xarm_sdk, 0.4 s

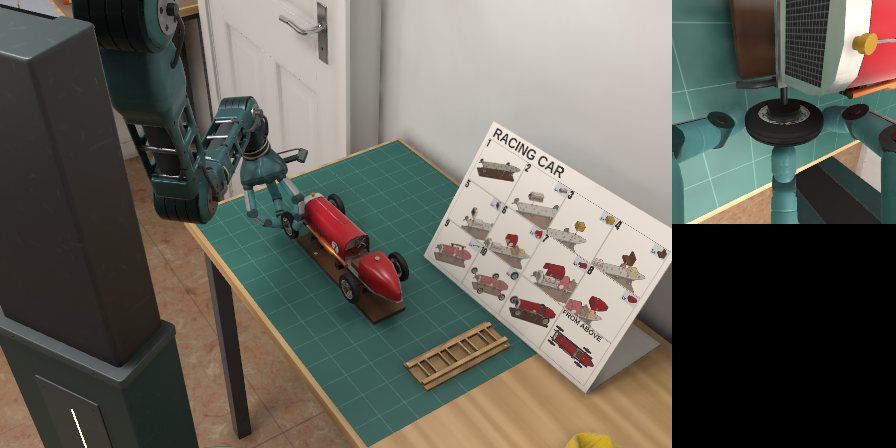R 395 15 66, -29 -45 -85, -80 -37 47, 39, tips 0 -41 152, 36 21 153, -2 1 140. Base. Camera -577 -641 997, 69 37 -62, 47 -88 -2
arm.set_servo_cartesian([395.3, 15.4, 65.5, 151.2, -14.5, -57.1])
arm.set_gripper_position(226)
arm.move_thumb(0.0, -40.7, 152.3)
arm.move_index(35.6, 20.5, 152.5)
arm.move_middle(-1.9, 1.1, 139.6)
base.move(0.0, 0.0, 0.0)

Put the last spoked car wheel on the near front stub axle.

arm.set_servo_cartesian([395.8, 15.0, 65.5, 151.2, -14.5, -57.1])
arm.set_gripper_position(423)
arm.move_thumb(0.0, -55.0, 152.3)
arm.move_index(47.0, 27.8, 152.5)
arm.move_middle(-32.6, 19.1, 151.2)
